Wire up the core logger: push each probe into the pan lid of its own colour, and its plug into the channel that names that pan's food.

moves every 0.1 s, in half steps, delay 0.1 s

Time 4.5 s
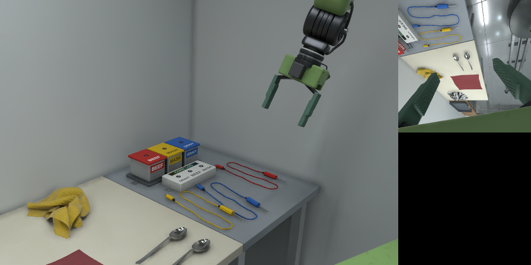C520 R554582512462592491567520429104e589420463

R477544583495538509500
R475546584495538509497
R475546587495538509500
R475546587497536510497
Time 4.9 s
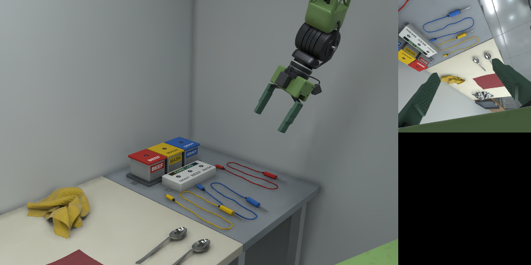C520 R549592530455589498543520412101e587431478

R475546587497536510500
R477548588497538510495
R476548590497538510500
R476546590495538512494
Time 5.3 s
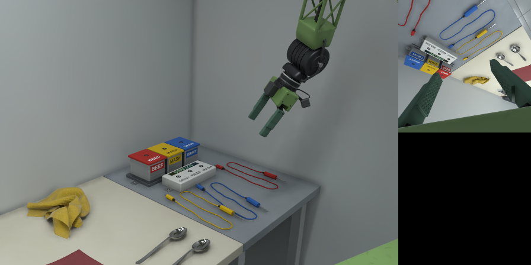C520 R543604551449586509513518402093e585446494

R476548590495538512500
R476550593498536511492
R476548593498536511500
R476548593497536513489
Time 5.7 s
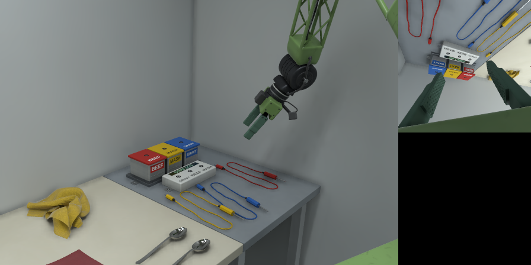C520 R539613569446582519488515402079e583456503

R476548593497536513500
R476550593498538514485
R476548593498538514500
R477548594498536514483
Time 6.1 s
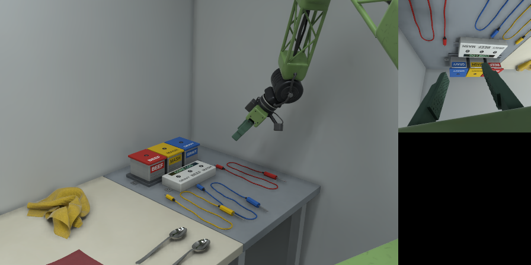C520 R534624588445578531460509409057e580471513

R479548592500534516500
R480546588500532516489
R483534569500526513500
R488522548501518508500
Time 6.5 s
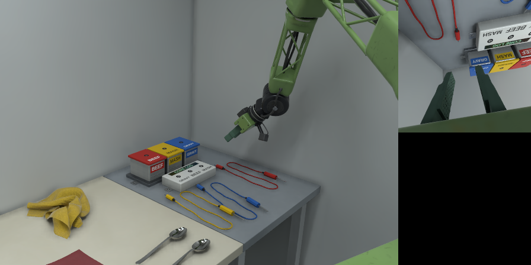C520 R529634607446572543439501421039e576487522

R493510523502510504500
hold
hold
hold
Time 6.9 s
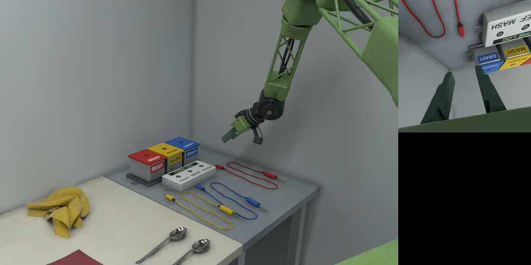C520 R528636612447571546434500425039e574492524

hold
hold
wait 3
R493520502500502500496
R488546505500504500489
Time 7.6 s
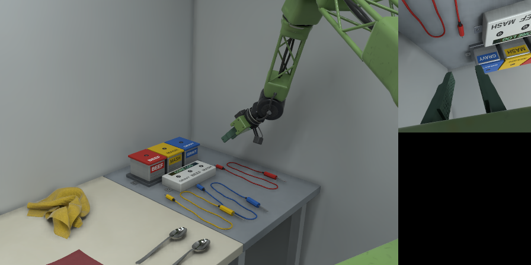C520 R528636612447571547434500425039e574492524

R481576507500506500500
R478592510500508500495
R479594509500508500500
R482586508500506500500
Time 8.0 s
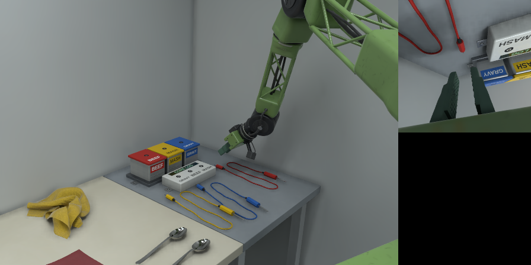C520 R524653613449571549431500428023e570504528

R492564503
R496546502
R500524500
hold
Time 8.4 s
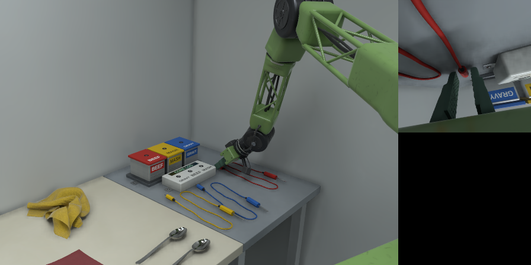C520 R522666614450571550429500429023e567517532

hold
R498500499500500500477
hold
R500500500
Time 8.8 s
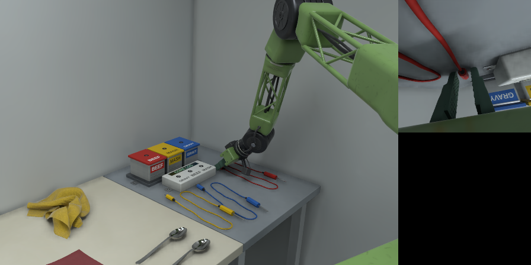C520 R522666614450571550429500429015e566518532

hold
hold
hold
R500500500
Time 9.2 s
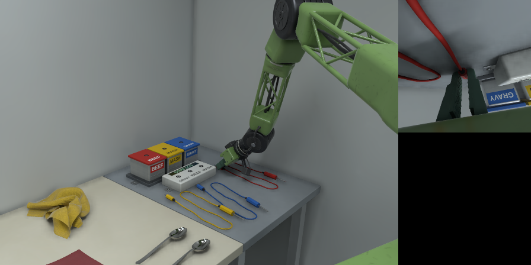C520 R522666614450571550429500429012e566518532

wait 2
R498490499500494497500
R498480499498486496500
R500468497497478492500
R498462496496472486500
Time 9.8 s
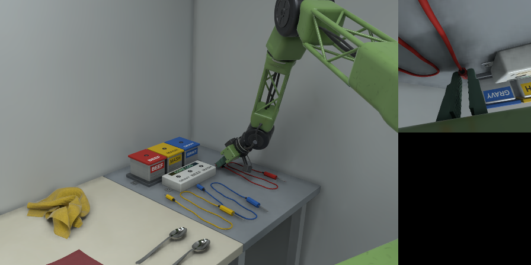C520 R522663614448572546434501425012e567516532

R497460495497470482500
R498464493498470480500
R495466493500472479500
R492468491500472476500
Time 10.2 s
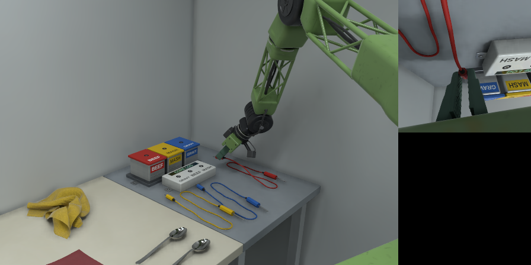C520 R521655613450580534453507412012e568509529

R491472489501472474500
R489474488504472474500
R489478485504474474500
R487482484504474474500
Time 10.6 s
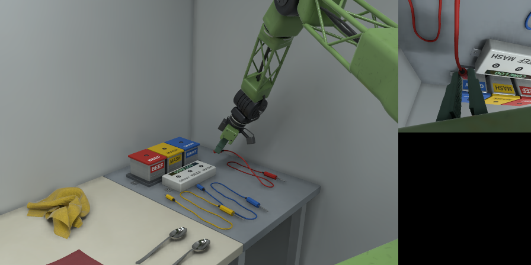C520 R519649610459588526474516405012e565503526

R486484483504472474500
R484486481504472474500
R483490480502474473500
R480494477503474471500
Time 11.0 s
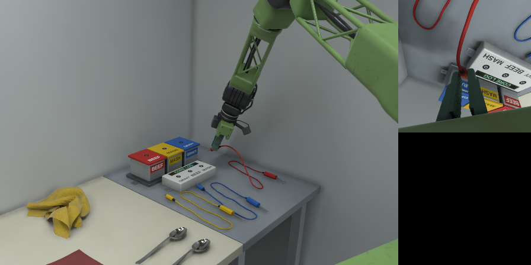C520 R516646607472593522497522402012e558499522

R480496477503474471500
R480496477502474473500
R480498477501474472500
R478500476502474470500
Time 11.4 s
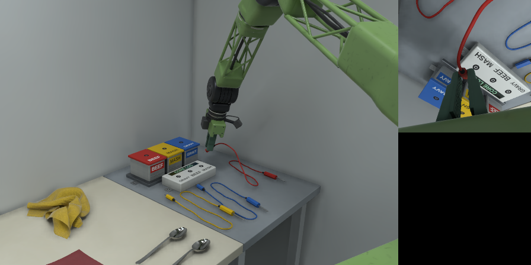C520 R511645602487597520520522404012e549497519

R477502478503476469500
R479502479505478470500
R480502480506480468500
R480502480506480468500
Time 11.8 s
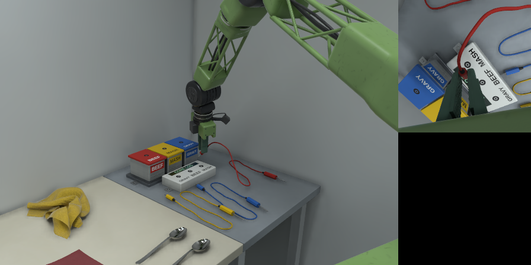C520 R507645597505598522541518410012e539497514

R479502482507480467500
R482504482509482468500
R482506482510482469500
R483506483512482468500
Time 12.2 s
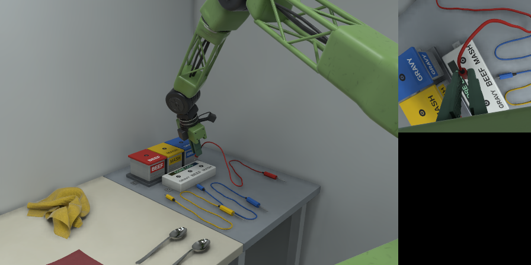C520 R503646593524593529556512418012e527500509

R482508484512482468500
R483508486513484469500
R488512487515484471500
R489516488516484472500
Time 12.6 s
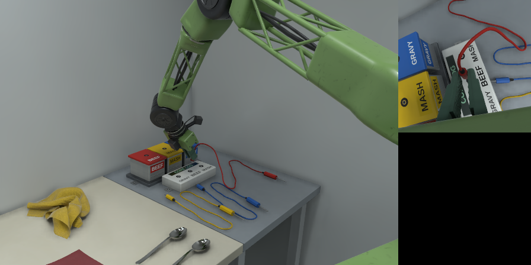C520 R499648590539582542568504427012e516504504

R491514492514486478500
R494510495512490484500
R497506497506494490500
R498504499
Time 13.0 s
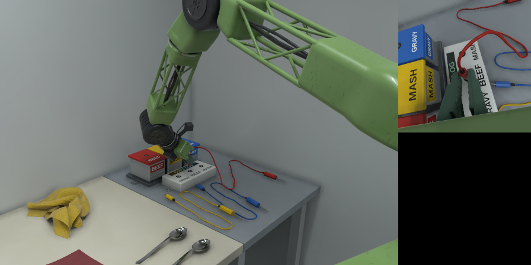C520 R497650588547571553575500434012e508511501

hold
hold
R500506503
R502512504
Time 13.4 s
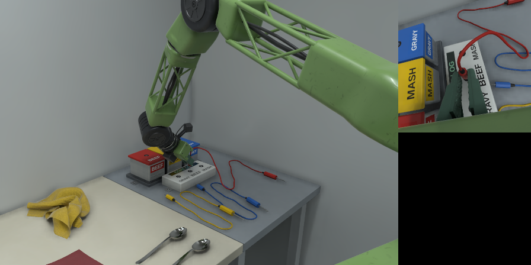C520 R497651588547570553575500434012e508511501

R503516503
R500518500
R498518499
R498518499
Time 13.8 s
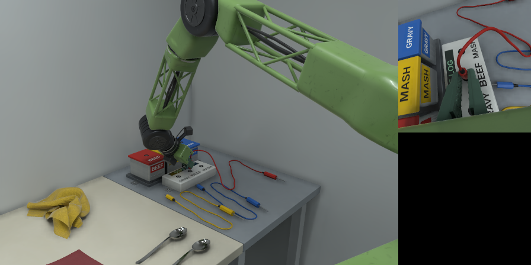C520 R498654588547570553575500434012e508514502

R500520500
R500522500
R500522500
R502520501
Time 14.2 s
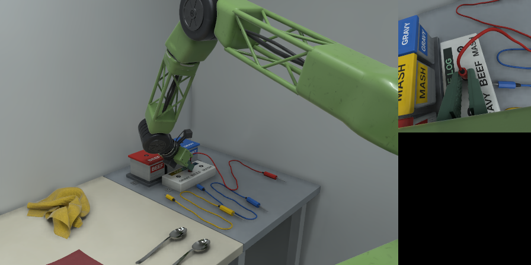C520 R498656588547570554575500434012e507516502

hold
hold
R500508500
R498498499
R500496497
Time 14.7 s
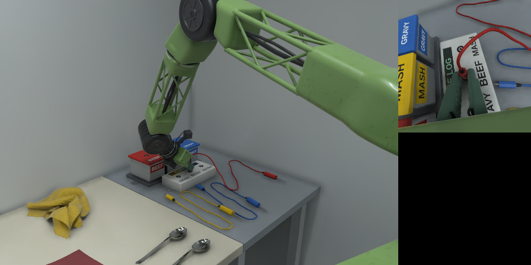C520 R498656588547570554575500434012e507517503

hold
hold
R498496499500500500515
hold
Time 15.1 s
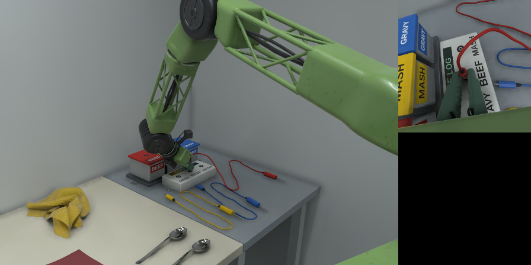C520 R498656588547570553575500434012e507516503

hold
hold
R495492493499500502500
R487478481497502503500
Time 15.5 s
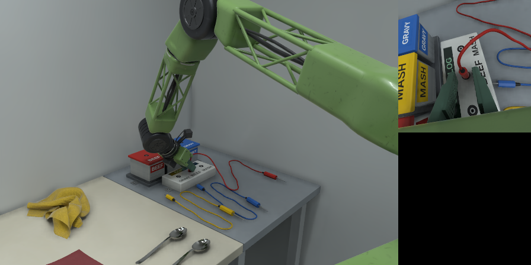C520 R497656588547570554575500434028e507516502

R481468473492506509500
R482470472484512518500
R487474475479516524500
R493480478478516526500
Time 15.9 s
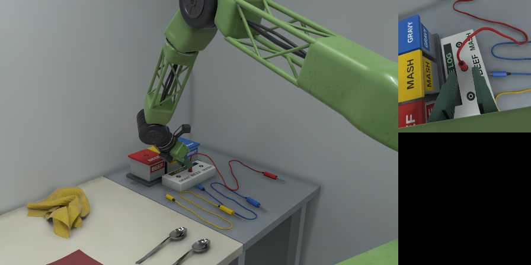C520 R494650583544577547572501431028e508508500

R493484481479516527500
R496484483480516530500
R496484486481516531500
R495486488484516531500
